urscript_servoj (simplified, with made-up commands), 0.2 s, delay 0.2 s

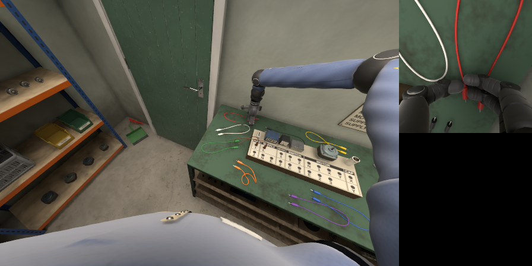R joints 93 25 -121 76 -67 6 144, 885 -233 3, -1 -12 -99, 100 -3 0, 2, tips 0 -15 157, 15 5 158, -15 14 160. Torso joints 785. Base. Camera 133 10 754, 60 12 -79, 19 -98 0
servoj([1.6236, 0.4294, -2.1193, 1.3299, -1.1642, 0.0969, 2.5174])
rq_move(252)
set_thumb([0.000, -0.015, 0.157])
set_index([0.015, 0.005, 0.158])
set_middle([-0.015, 0.014, 0.160])
set_torso([0.785])
set_base([0.000, 0.000, 0.0000])

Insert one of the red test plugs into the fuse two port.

servoj([1.6912, 0.4274, -2.1321, 1.3751, -1.2023, 0.1113, 2.4341])
rq_move(255)
set_thumb([0.000, -0.013, 0.156])
set_index([0.015, 0.004, 0.158])
set_middle([-0.015, 0.011, 0.159])
set_base([0.000, 0.000, 0.0004])
